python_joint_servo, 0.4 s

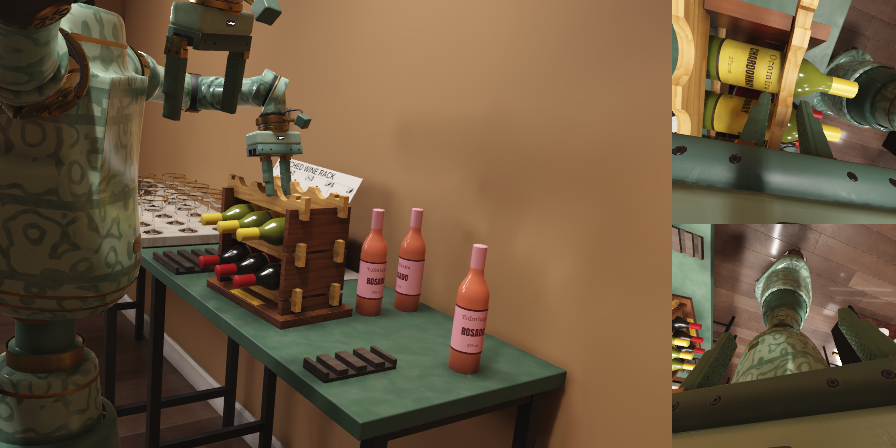R joints 138 71 -98 130 -94 127 -132, 277 -269 451, -9 12 -99, -48 -88 -7, 110. L joints 69 74 -63 131 115 -96 29, 379 273 265, 16 -21 -96, -82 -57 -1, 29. Torso joints 377. Base. Camera 379 -1150 495, 9 98 -20, 99 -7 9
right.servo_j([2.416, 1.234, -1.703, 2.268, -1.642, 2.220, -2.304])
right.gripper.move(0.110)
left.servo_j([1.207, 1.296, -1.107, 2.283, 1.999, -1.677, 0.500])
left.gripper.move(0.029)
torso.move(0.377)
base.move(0.000, 0.000, 0.000)

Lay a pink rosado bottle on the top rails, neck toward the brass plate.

left.servo_j([1.338, 1.171, -1.090, 2.070, 2.202, -1.848, 0.483])
